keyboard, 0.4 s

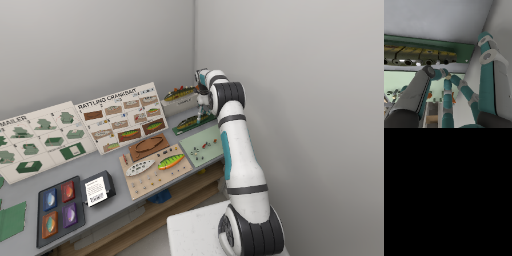R 97 731 763, 16 99 -6, 94 -17 -29, 9, tips 0 -13 146, 91 -30 145, 8 11 146, -7 9 147, -96 -31 143. Base. Camera 814, 0 76 65, 100 0 0

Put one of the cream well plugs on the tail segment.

> a13 f7 w12 e7 x9 little 2 1 1
